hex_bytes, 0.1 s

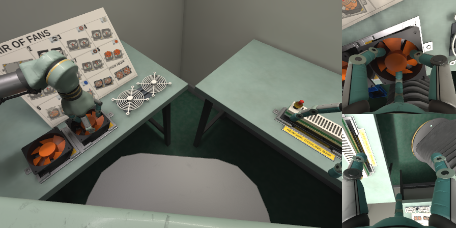R 377 347 170, 0 100 0, -99 0 -15, 142, tips 0 -82 147, 71 41 147, -71 41 147. L -303 504 324, -6 100 0, 55 3 83, 62, tips 0 35 146, 37 -21 146, -34 -20 147. Base. Camera 542, 0 82 58, 100 0 0

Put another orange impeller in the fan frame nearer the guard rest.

8008008008008008000008008008008008008008008008008008008008008008008CC8008008007EA80B7FE800800800800800800
